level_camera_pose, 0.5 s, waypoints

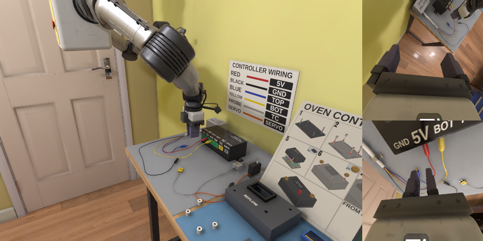R 44 390 804, 0 100 0, 36 0 -93, 17. L -36 134 1174, 39 80 -46, -54 -21 -81, 94. Base. Camera 460, 0 38 92, 100 1 0
R511598451500600500536500407017 L491534544539580454446479419094 B500500500

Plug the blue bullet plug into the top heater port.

R501598452500600500521500402017
